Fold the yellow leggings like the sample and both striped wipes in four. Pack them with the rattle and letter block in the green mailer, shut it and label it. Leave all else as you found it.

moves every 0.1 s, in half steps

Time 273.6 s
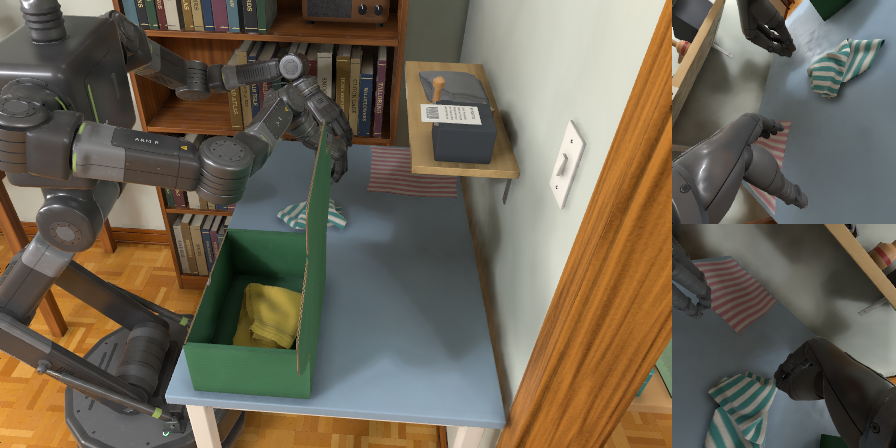C539 R498687528500600500600500503000t514544624i522553626m504553625r487551622l473553609e450636451 L497694583523596513441504581096t515512623i521396625m504394625r487393622l472396602e399662609

hold
R482500492500490500500t501503499i499496499r500501500l500501500 L498496485497492502500t500493501i500503500m500503500r500503500l500502501
R466504485500480500500t501495501i500503501m500505501r500507501l498507501 L499496470494484506500t500487501i500509500m500509500r500509500l500506503
R458506478500476500500t501482501i500514501m500513501r500518501l498513501 L499496462492480507500t500485501i500510500m500512500r500511500l500508504
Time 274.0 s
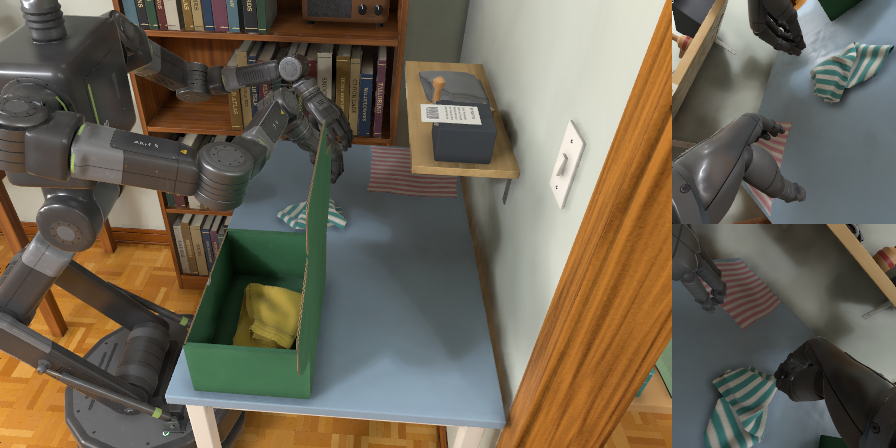C539 R495688527500600499600500509000t514543624i521553626m504555625r487553622l472555610e451636447 L497694580521597512437505577091t515505624i521401626m504397625r487397622l472399604e399663608

R459506480500474500500t501475500i500518500m500516500r500521500l500521500 L499496462494480506500t500487500i500508499m500512500r500511500
R458506483500474500500i499518499m500515500r501514499 L500498463492480507500t500488500i500509499m500512500r500511500l500505502
R458506483500474500500m500510500r501509499l501510499 L498498464492480507500t500486500i500511500m500512500r500511500l500508503
R457506481501476502500t500496500l501505499 L498496464492480507500t500492500i500512500m500512500r500511500l500512502
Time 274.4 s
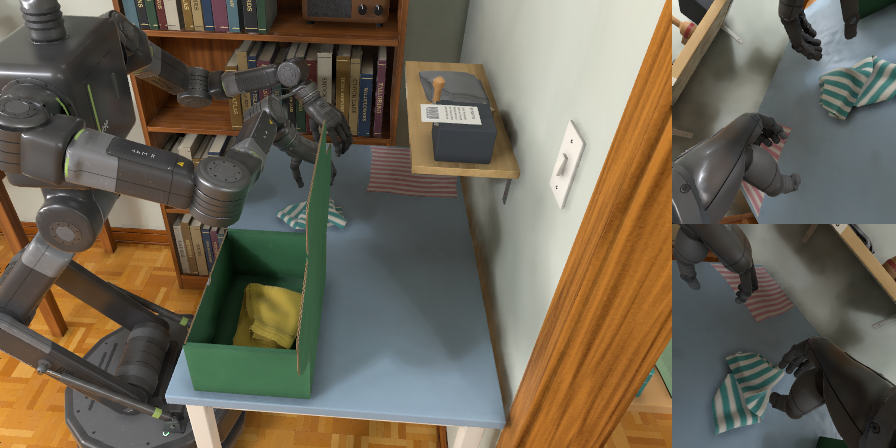C539 R486690523500600499596500528040t515519624i521574626m504574626r488574622l472576610e451638438 L497694572514599509425505566055t515486624i521417625m504416625r487414622l472409608e401666605

R457506481501476502500r500503500e500500459 L499496462492482507500t500495500i500505500m500511500r500512500l500515501
R457506481500474500500 L500498463493482508500t500498500i500505500m500505500r500505500l500506500
R459506484502474499500 L500498463495480507500t500498500i500504500m500504500r500505500l500504500
R468512493502478499500 L492504461496480505500i500502500m500501500
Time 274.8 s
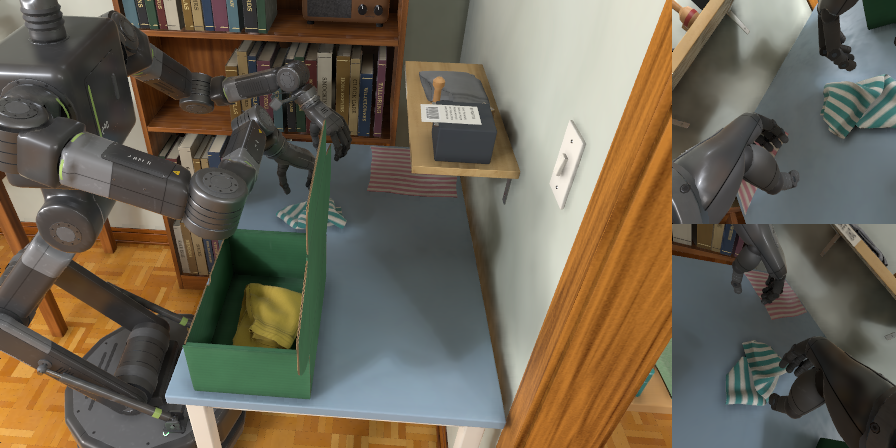C539 R478691520500600500590499544042t515518624i521575626m504575626r488576622l473578609e450639430 L497694565508599506417504556044t515483624i521423625m504424625r488423622l472420609e403668601

R477516500500482500500 L487510457495482503500t501493499i500504500m500503500
R482520505500484500500 L481516455495484503500t500499500i500501500m500501500l500501500
R485520506500486500500 L481516455495484503500
R485522506502486499500 L480516454497482502500m500499500
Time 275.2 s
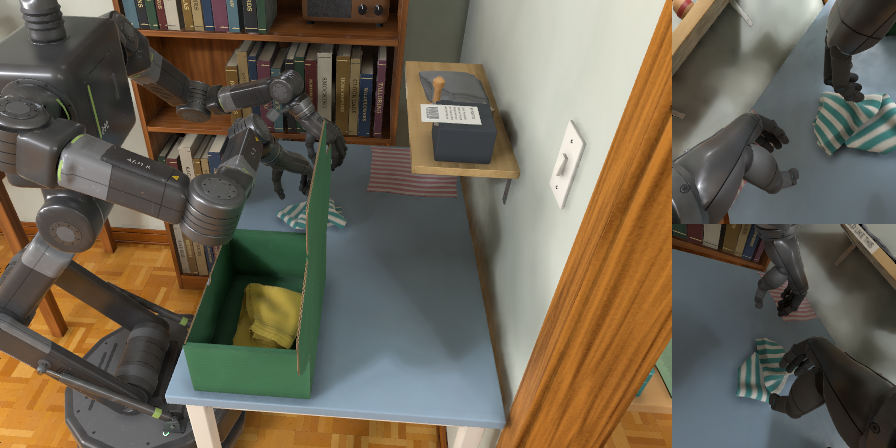C539 R475696522501600500584499554042t515518624i521575626m504575626r488576622l473578609e449641429 L493697556506600503411504545041t515481624i521425625m504425625r488424622l472422609e402673596

R484520504502486499500 L482514453497484502500
R482520505502484499500 L483514454497484502500
R483520507502484499500 L481514455496484505500
R483522507502484499500 L481516455496482505500
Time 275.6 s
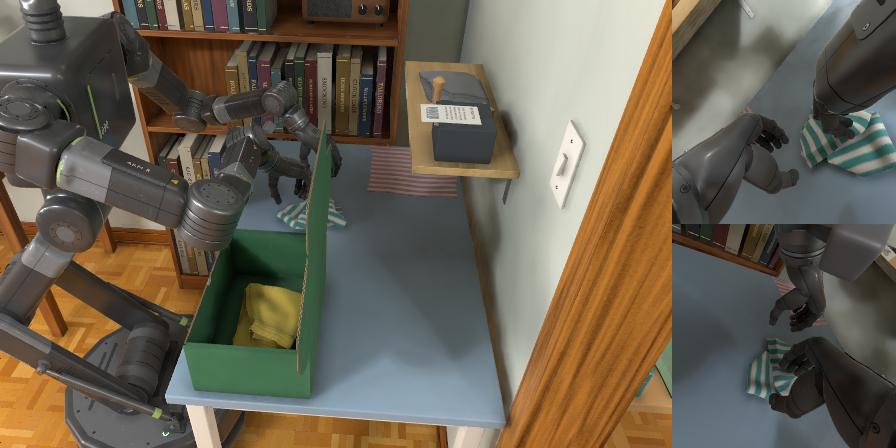C539 R472700523501600501579499561042t515518624i521575626m504575626r488576622l473578609e448643428 L491700549504600501407503536042t515481624i521425625m504424625r488424622l472422609e401677591

R484520504500486500500 L482514457497484502500
R489512501 L488510470498490501500
hold
hold
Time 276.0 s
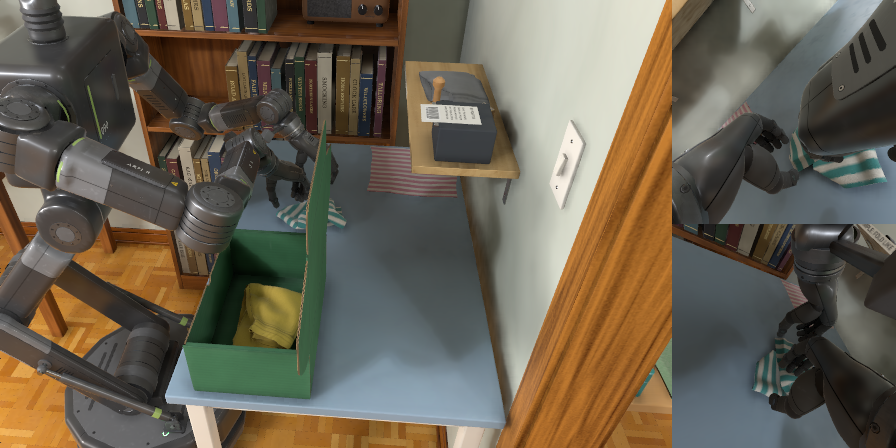C539 R470703524501600501575499566042t515518624i521575626m504575626r488576622l473578609e448644428 L488703543502600500404502529042t515481624i521425625m504424625r488424622l472422609e400680586

L500496500500500500500
hold
R497502499502496499500 L499502498
R496512500502492499500e499498498 L497514499499500498500
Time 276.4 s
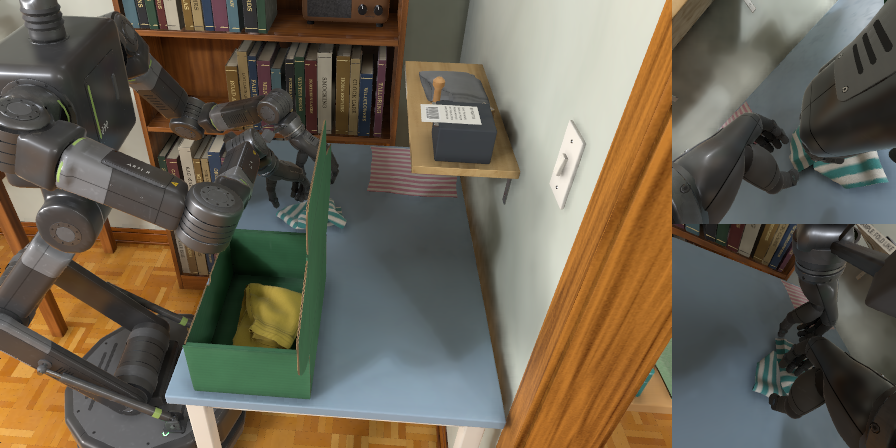C539 R470703524501600502574498567042t515518624i521575626m504575626r488576622l473578609e448644428 L489703543502600500404502529042t515481624i521425625m504424625r488424622l472422609e400680586

R495522499501488497500 L496524498
R495526499501488497500 L499526498501498497500
R493526500502488499500 L498526497501498497500
R493524500502488499500 L498524497
